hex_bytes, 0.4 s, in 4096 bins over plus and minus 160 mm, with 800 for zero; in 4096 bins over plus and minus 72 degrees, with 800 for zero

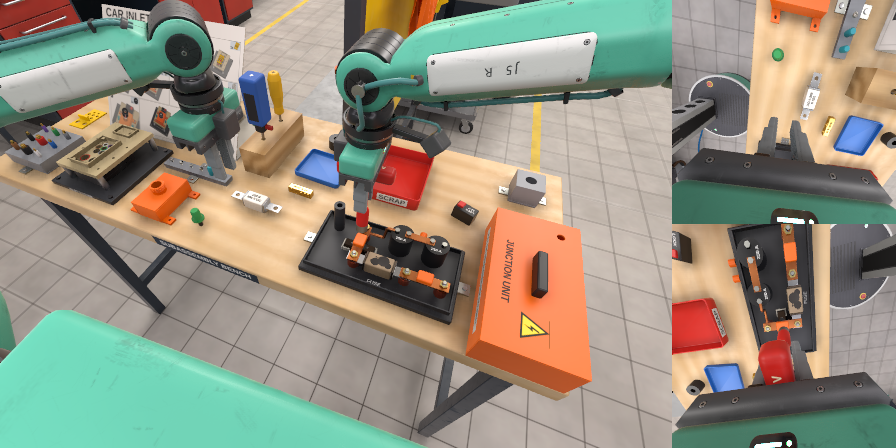R 45 383 371, 1 100 0, -35 0 -94, 21. L -195 377 441, 0 100 0, 38 0 92, 18. Base. Camera 546, 0 77 64, 100 0 0

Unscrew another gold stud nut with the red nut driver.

8068987D48027F9D68FFF800800800800800800D4F800800800
